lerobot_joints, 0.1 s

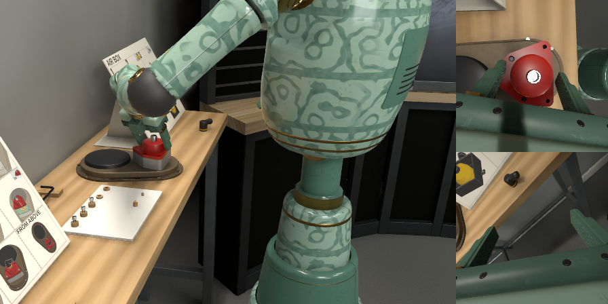R joints -27 65 -25 119 -16 -23 -75, 324 -306 954, 73 29 -62, 4 -92 -39, 110. L joints 34 40 -56 93 89 -72 155, 422 147 941, 7 -48 -87, -99 -16 0, 76. Torso joints 502. Base. Camera -426 1113 1422, 50 -79 -37, -84 -55 4
{"right_j1.pos": -26.9, "right_j2.pos": 64.6, "right_j3.pos": -24.9, "right_j4.pos": 119.0, "right_j5.pos": -15.6, "right_j6.pos": -22.7, "right_j7.pos": -74.7, "right_grip.pos": 100, "left_j1.pos": 34.2, "left_j2.pos": 39.6, "left_j3.pos": -56.2, "left_j4.pos": 92.5, "left_j5.pos": 89.1, "left_j6.pos": -72.2, "left_j7.pos": 155.0, "left_grip.pos": 69, "t1.pos": 501.9, "forward.pos": 0.0, "left.pos": 0.0, "turn_left.pos": 0.0}

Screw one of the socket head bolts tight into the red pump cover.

{"right_j1.pos": -26.9, "right_j2.pos": 64.6, "right_j3.pos": -24.9, "right_j4.pos": 119.0, "right_j5.pos": -15.6, "right_j6.pos": -22.8, "right_j7.pos": -74.8, "right_grip.pos": 100, "left_j1.pos": 34.5, "left_j2.pos": 39.9, "left_j3.pos": -56.1, "left_j4.pos": 93.3, "left_j5.pos": 89.3, "left_j6.pos": -72.5, "left_j7.pos": 155.7, "left_grip.pos": 69, "t1.pos": 501.9, "forward.pos": 0.0, "left.pos": 0.0, "turn_left.pos": 0.0}
